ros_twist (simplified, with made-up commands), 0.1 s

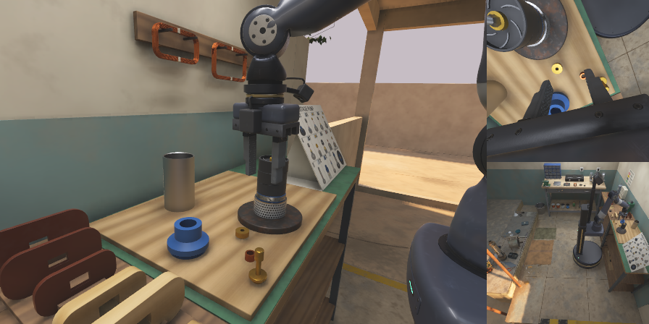R 427 108 154, -2 -6 -100, -97 23 0, 51. Base. Camera 237 497 281, 50 -83 -25, -85 -52 4

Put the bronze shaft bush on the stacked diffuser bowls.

twist: {linear: {x: -0.032, y: 0.120, z: -0.180}, angular: {x: 0.12, y: -0.02, z: 0.52}}
gripper: {position: 0.036}
cmd_vel: {linear: {x: 0.000, y: 0.000}, angular: {z: 0.00}}
